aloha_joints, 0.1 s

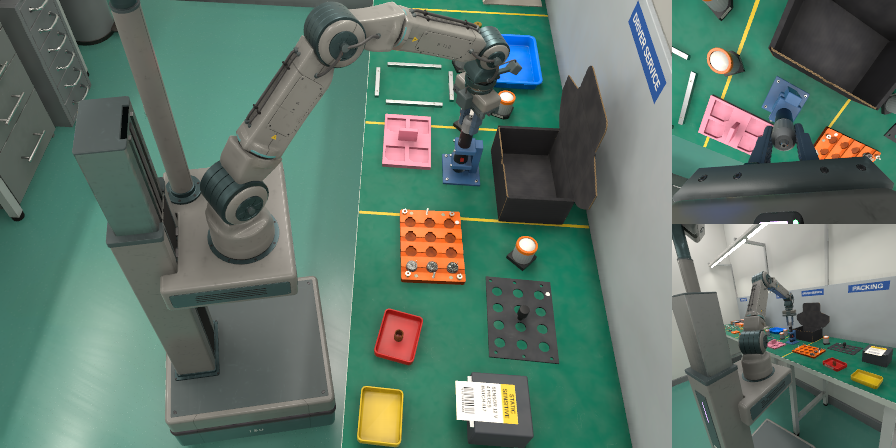R joints -29 36 -20 80 13 67 167, 619 159 170, 0 0 -100, 35 -94 0, 29. Torso joints 443. Base. Camera 151 -828 1229, 9 57 -82, 99 -14 0
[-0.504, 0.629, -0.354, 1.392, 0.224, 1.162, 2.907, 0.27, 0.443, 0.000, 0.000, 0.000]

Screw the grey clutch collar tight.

[-0.502, 0.629, -0.352, 1.392, 0.223, 1.163, 2.900, 0.39, 0.443, 0.000, 0.000, -0.001]
